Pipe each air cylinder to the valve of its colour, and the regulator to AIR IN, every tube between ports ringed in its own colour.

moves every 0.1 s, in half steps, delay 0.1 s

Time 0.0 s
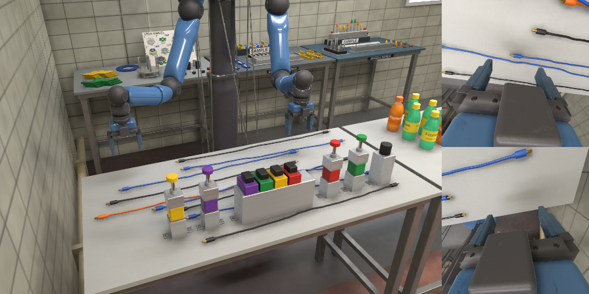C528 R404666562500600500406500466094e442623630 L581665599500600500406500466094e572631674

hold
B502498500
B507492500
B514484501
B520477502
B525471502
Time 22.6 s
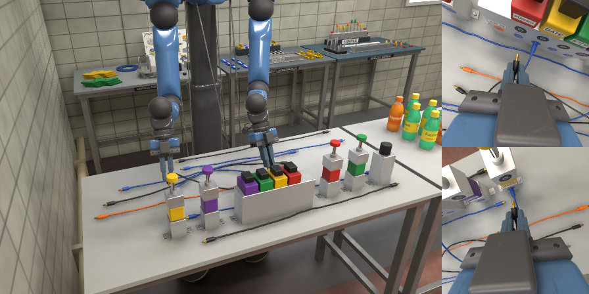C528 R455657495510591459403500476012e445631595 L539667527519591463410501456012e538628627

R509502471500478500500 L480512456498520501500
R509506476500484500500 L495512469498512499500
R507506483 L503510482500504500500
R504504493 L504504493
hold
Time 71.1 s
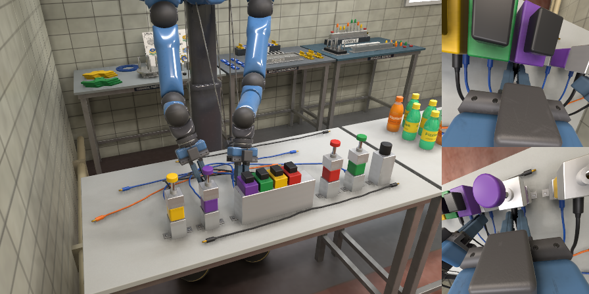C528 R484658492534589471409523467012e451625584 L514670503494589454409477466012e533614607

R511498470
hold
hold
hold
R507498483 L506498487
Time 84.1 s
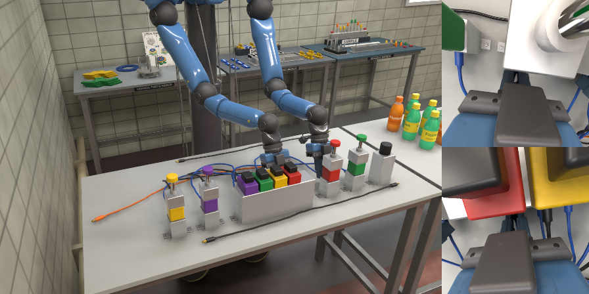C528 R551681517518592464406505465013e483619591 L592681532509592461406494465013e559628628

hold
hold
R507500483 L507500485
R504500495 L503500497
R500500500 L501500502
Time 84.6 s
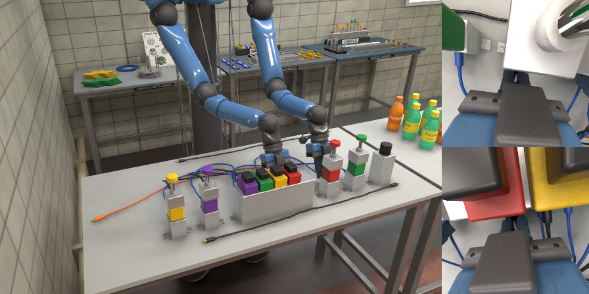C528 R551681517519591463406505465012e482620593 L592681532509591460406494465013e558629630

R499502504 L499500504
L499500504
hold
hold
L499498502 B500500500
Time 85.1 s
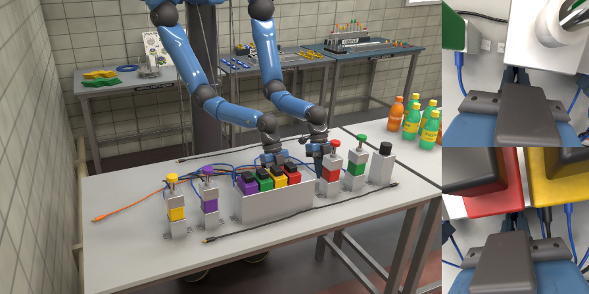C528 R551681517520590462406506465012e481622594 L592682532510590458406494465013e558630631

R499500504
hold
hold
R499500502502500501522 L499500502500500500521
hold
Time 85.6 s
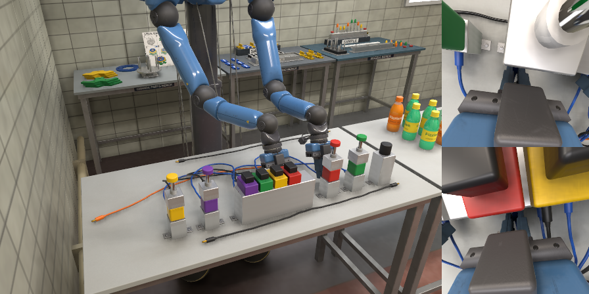C528 R551681517519590462406506465012e481622594 L592682532510591459406494465013e558630631

hold
hold
L500498500
R500498500
R499494504 L499494504
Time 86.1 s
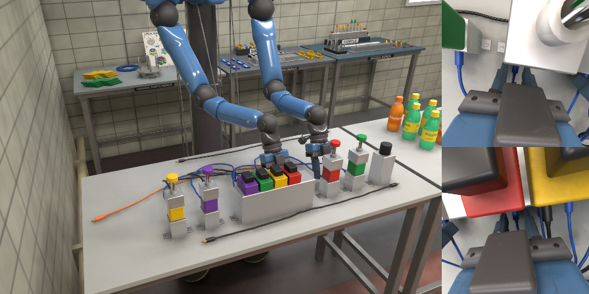C528 R551682517519591462406506465034e481622594 L592682532510591459406494465034e558630631

R496480513 L495480515500498500500
R489464522500504500500 L492468527500490500500
R479446527501510502500 L486464531501478498500
R468432524503514503500 L482468532501470498500
R446428513503520503500 L479480529501470498500
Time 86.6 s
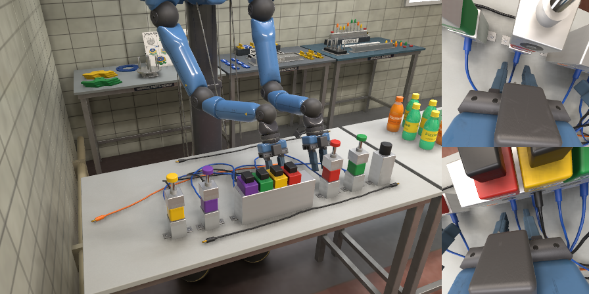C528 R546670522516591462404505472034e478625598 L589674539516591461413495452034e554632637

R423436498505522504500 L475492526501472498500
R409450489505522504500 L474498523502474501500
R400464484505522504500 L475500520502478501500
R396476483505522504500 L475500520501480498500
R395480483503522503500 L477500520501480498500
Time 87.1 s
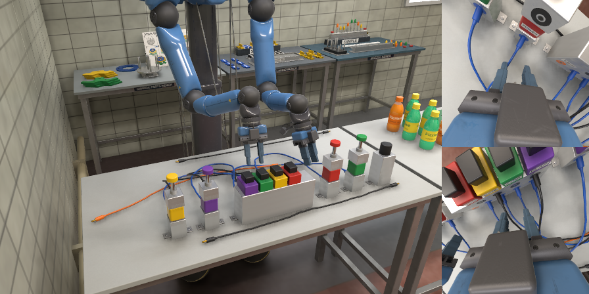C528 R522657520506593464400503492034e469629599 L583673545526591466426496433034e550634642

R393484482503522505500 L479498521500480500500
R393490480503522505500 L480498519500482500500
R396492479503522505500 L480500519502482501500
R395494481503522505500 L478500518502480501500
R393494480501522504500 L479500521500480500500
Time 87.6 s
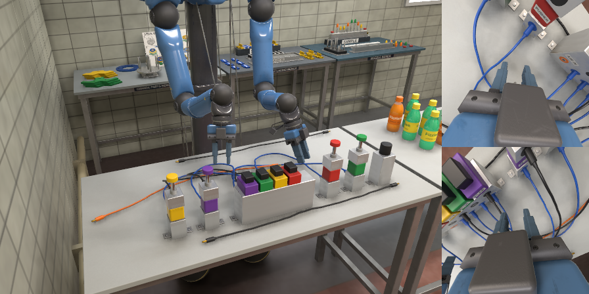C528 R493654515496594466401500513034e460631599 L577673551532591473440497420034e547635645

R395496483501522504500 L477500520500482500500
R396498483499522504500 L477498520502482499500
R395498481499522502500 L477498520502480499500
R395500481499522502500 L479500521500480500500
R397504481499522504500 L477500520500480500500
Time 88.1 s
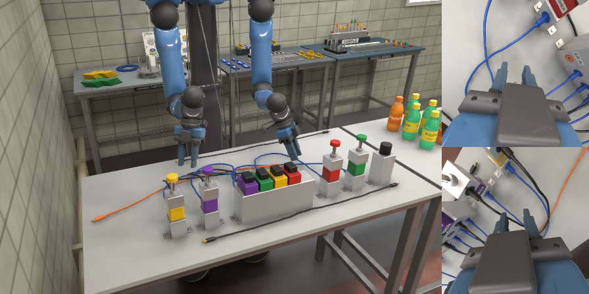C528 R463654510487594468406498533034e451632599 L571673557537591479456497410034e545636647

R398506479499522504500 L477498520502480501500
R398508477497522503500 L477498522502478501500
R398510477497522503500 L475500522500478500500
R396512477497522503500 L475500522501480498500
R399516475495522503500 L477498522502480499500
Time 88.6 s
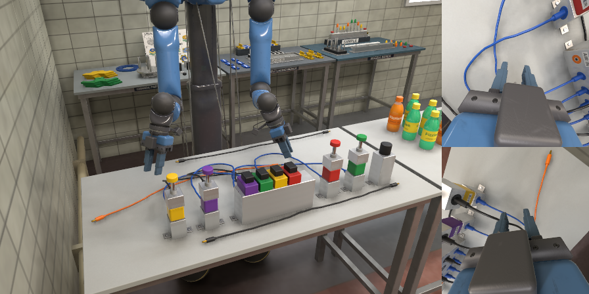C528 R434657504478593470415497552034e444632596 L564673563541590488475498403034e543636648

R401522474496522501500 L477498522502478501500
R404526473496520501500 L475500522500478500500
R405530469495520503500 L475500522500478500500
R407538470495522503500 L477500522502480501500
R415544470496522501500 L477504520502480501500
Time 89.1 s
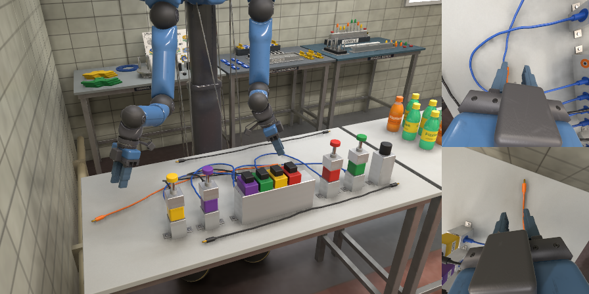C528 R407665496471591472428498569034e436629590 L557672569542591497496499400034e542636648

R427554472496520501500 L480514519502478501500
R446558477496518501500 L483522516502478501500
R472548487 L491528508500484500500
R493532496498504501500 L499526504500490500500
R502514501 L501514502
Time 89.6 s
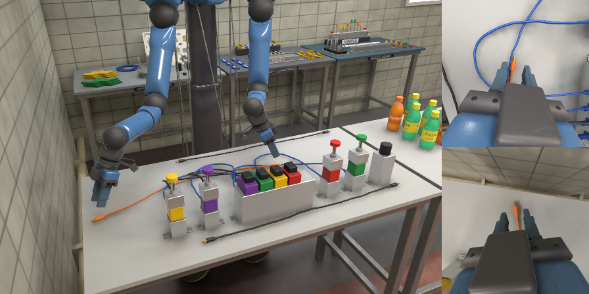C528 R394678492467591474437500578034e432626585 L553678572542590505513500401034e541636647

hold
hold
hold
hold
R499510498 L522514488500504500495
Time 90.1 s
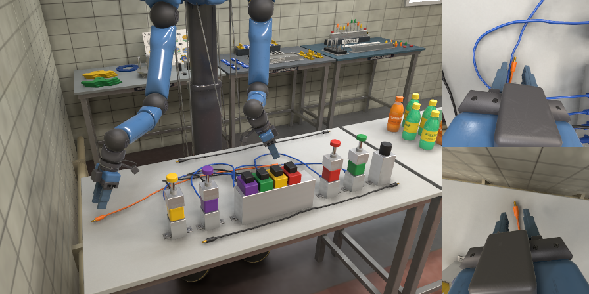C528 R395679492467590473437500578034e433626585 L553679572542591505513500401034e541636647

R499522498500502500500 L544528478500508500491
R499524498 L551534476
R501522498 L547536477
R500520500 L530534484
R500520500 L512530493
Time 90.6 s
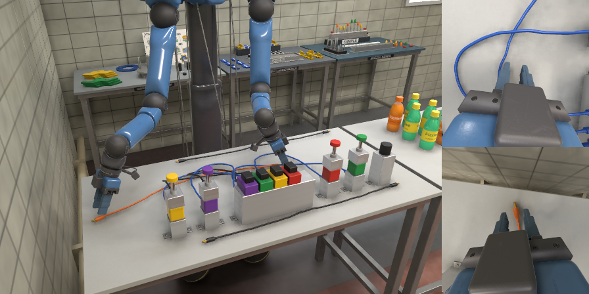C528 R394685491466590474438500578034e432625584 L565688566542591504509500400025e543635644

R498518499 L503520503
R498514499 L500510508
R499514502 L497504518
R502514501 L495500524
R502514501 L496498528
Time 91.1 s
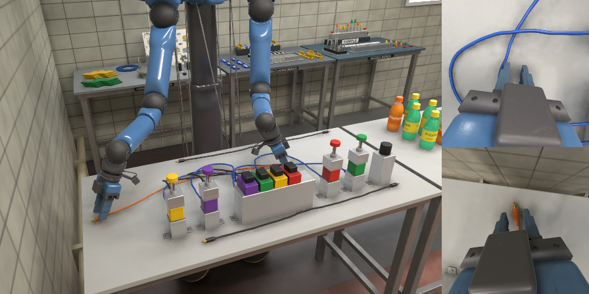C528 R394690491467591474438500578034e432625584 L565691569542591504509500400025e543636647

R500510500 L498500527
R500506500 L499500516
hold
R500500500
hold
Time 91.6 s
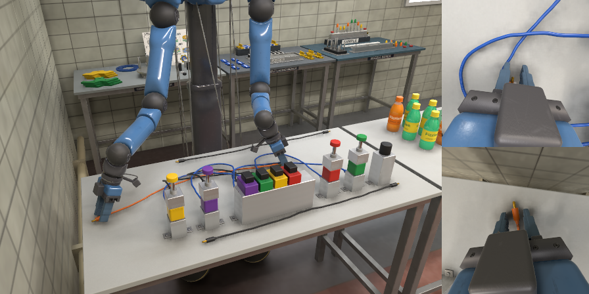C528 R394691491467590474438500578034e432625583 L565691573542591504509500400024e543637651

L496498501
L482498499
R499498502500500500495 L468500496
L459500496
R500500500500500500490 L457500497
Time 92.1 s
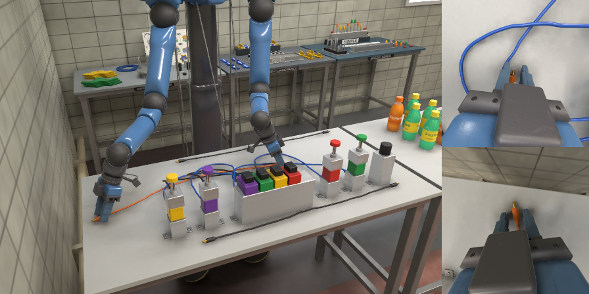C528 R394691491467590474438500578029e432625584 L559691572542590504509500400024e542636650

L463500497
L473500498
L485500500
hold
hold
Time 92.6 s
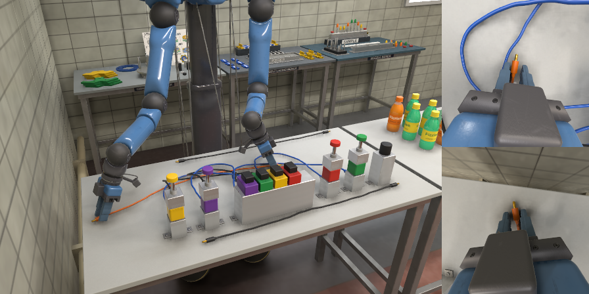C528 R394691491467590474438500578024e432625583 L552691572542590504509500400024e541636648

R500500500500500500476 L500498500500500500476
hold
hold
hold
R499498502 L500500500
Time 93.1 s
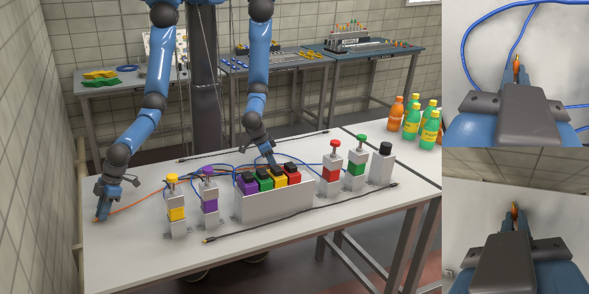C528 R394691491467590474438500578012e432625583 L552691572542590504509500400012e541636648

hold
hold
R500500500
hold
hold
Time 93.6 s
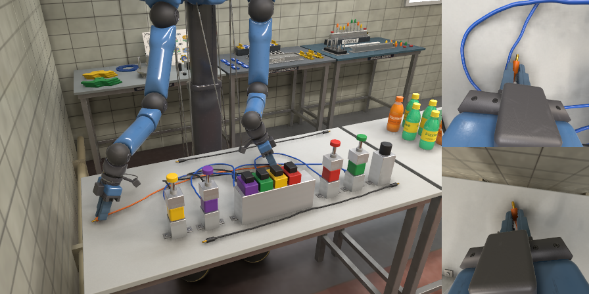C528 R394691491467590474438500578012e432625583 L552691572542590504509500400012e541636648

hold
hold
R500498500
hold
hold
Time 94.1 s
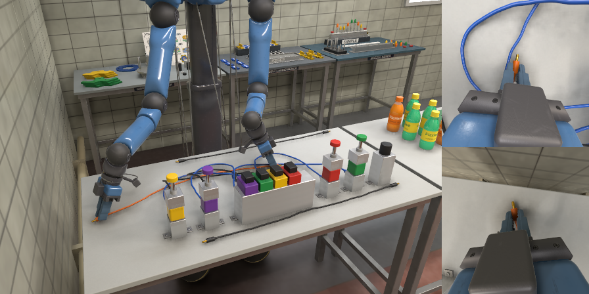C528 R394691491467590474438500578012e432625583 L552691572542590504509500400012e541636648

R505486510500502500500 L508488502
R511472520500504500500 L517474505499498502500
R521466542501508498500 L538466512
R529466563499510498500 L560464516500496500500
R533478583498512499500 L568472518
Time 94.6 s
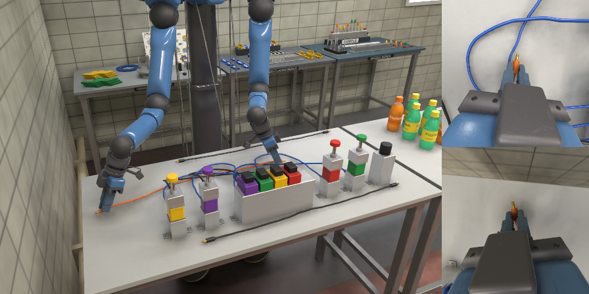C528 R399684500466591475442501582012e435630593 L560684574541591504511500401012e543637651

R536492595498514499500 L566484518501498498500
R537498599496514499500 L562490517501498498500
R538500601497512497500 L560492516
R541500600499512498500 L566492516
R544498597499512498500 L574490518
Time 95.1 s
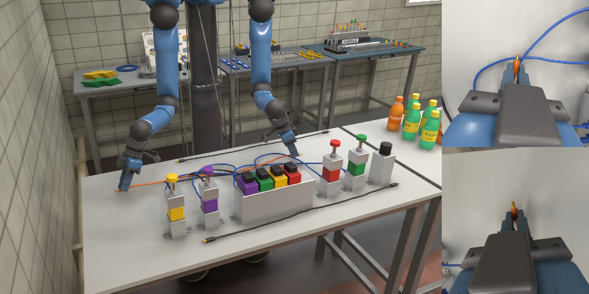C528 R409683527465590476453504588012e441638619 L579681578542591505513500401012e545637654

R549496592496510499500 L580490520
R556496590496510499500 L584490519
R562496584497508497500 L588490519500504500500
R568496579499506498500 L591490517
R573496575499504498500 L595490518501506498500
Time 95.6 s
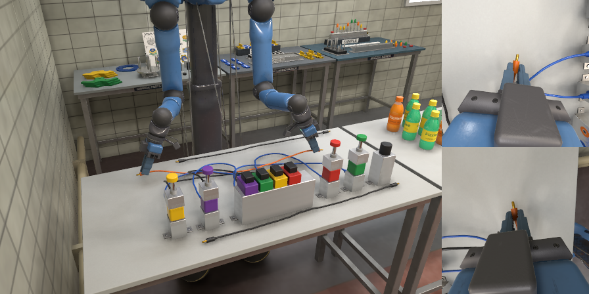C528 R426682551464590476460508591012e442637644 L603679583541591504511500401012e549637654

R578496568497502497500 L597490519501508498500
R583494563497500497500 L593492518501508498500
R587494558497500497500 L586492514499506498500
R590494555496498499500 L574492512498506499500
R593494551497496497500 L564492511500508500500
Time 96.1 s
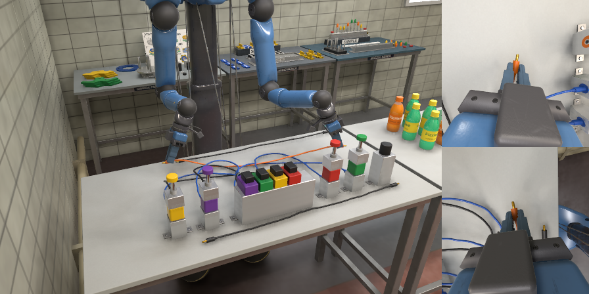C528 R449680568465590473460512591012e429634653 L627677588542591501504499400012e556636651

R595492546497496497500 L572494509501510498500
R599490538499492498500 L586492507501514498500
R605486526499486498500 L586492505500518500500
R607484512501482498500 L578494499500522500500
R609480493501476498500 L564496490500526500500
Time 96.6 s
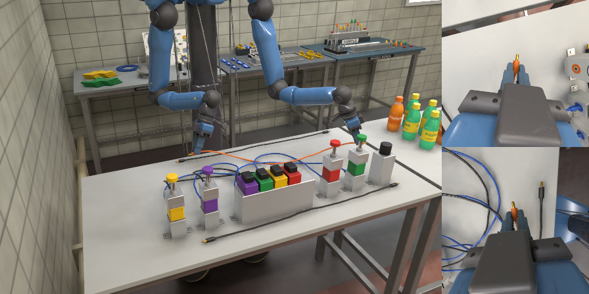C528 R476676577469589467452516586012e428636640 L649675589542591495489500401012e567633646

R607476478501470498500 L547494483500530500500
R599474463502466501500 L528494475500532500500
R590474452502464501500 L514498473500530500500
R581474445502462501500 L506498481498520499500
R576474442502462501500 L500498492498510499500
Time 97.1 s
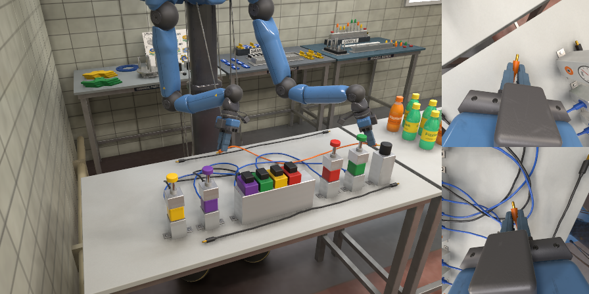C528 R502669566481590460427514566012e447638628 L657674583539591484463500407012e573630643

R574474441502462501500 L497498491500510500500
R573476445501462502500 L495500482500518500500
R573480447501464502500 L494500473500528500500
R571486451500464500500 L491500468500534500500
R570494454500462500500 L487502469500534500500
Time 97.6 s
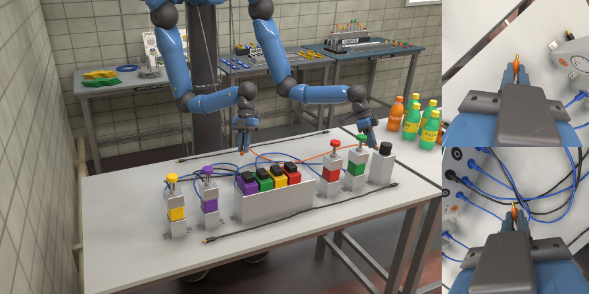C528 R523664551494590457408511537012e462635617 L655674577535591477445500417012e574630642

R569500458500462500500 L483502472500534500500
R565508463500464500500 L480502475498534499500
R566514470500464500500 L478502477498534499500
R564520474500462500500 L475502478500532500500
R562526475500462500500 L472504481500530500500
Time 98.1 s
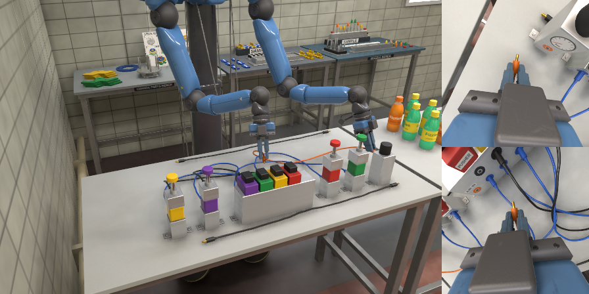C528 R541667541508590458400510501012e472631610 L650675570526590466421500439012e574629642

R561532477501462498500 L472504483500530500500
R561534479499464498500 L474504484500528500500
R557534478499466498500 L477506480499528502500
R551534476500470500500 L480512477499526502500
R537532474500482500500 L492516472500516500500
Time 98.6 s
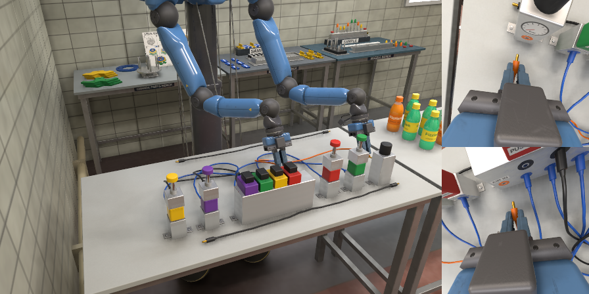C528 R558676534522590463406510469012e480626603 L643677565516590460407500462012e574629641

R523528473501492498500 L502522471500506500500
R511520478 L505518476500502500500
R505514485 L505512485
R502506492 L502504492
hold
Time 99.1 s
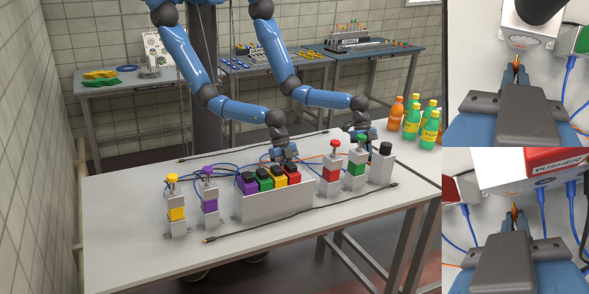C528 R561681528524590464407511465012e484622598 L644682559514591460406500465012e576627637

L499500502
hold
R500500500 L500500500
R502500494 L502500492
R502500486 L504500487
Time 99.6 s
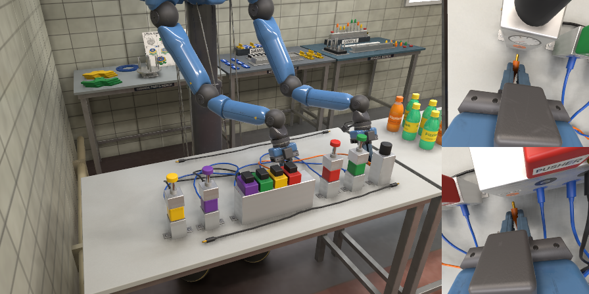C528 R561681528524590464407511465012e484622598 L644682558515590460406500465012e577626637

R505500483 L505498485
R505500483 L505498483
R505500485 L505498483
R505498485 L504498487
L503498490
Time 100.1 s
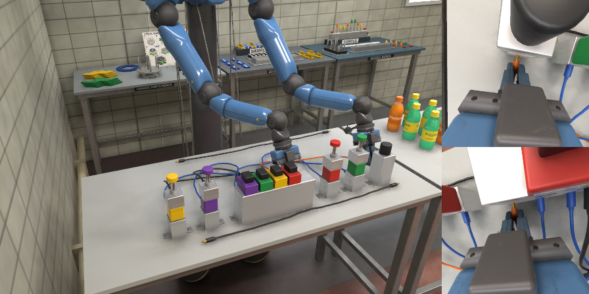C528 R563682524524590464407511465013e487619594 L645682555514591461406500465012e579624633

hold
R504498495
hold
R504498493
R506498487 L505498491
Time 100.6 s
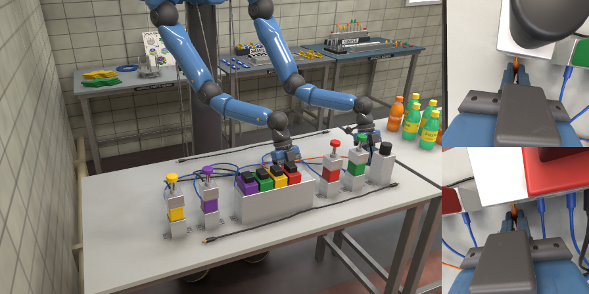C528 R563682524523590464407510465013e487618594 L645682554514591461406500465012e580623633

R508498481 L507498483
R509498478 L508498480
R513498472 L510500474
R514498469 L513500472
R515498465 L513500471
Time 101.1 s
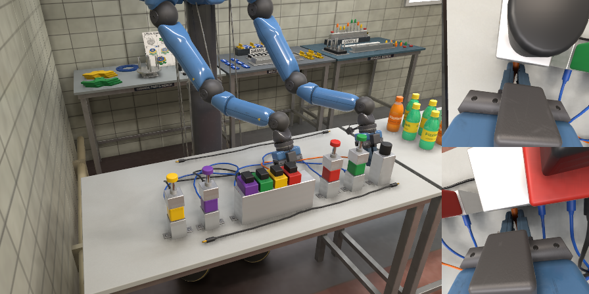C528 R563682522523591466407510465013e490615591 L646682552514591461406499465012e582621630

R514498467
hold
L512502474
hold
R512496474 L511502476
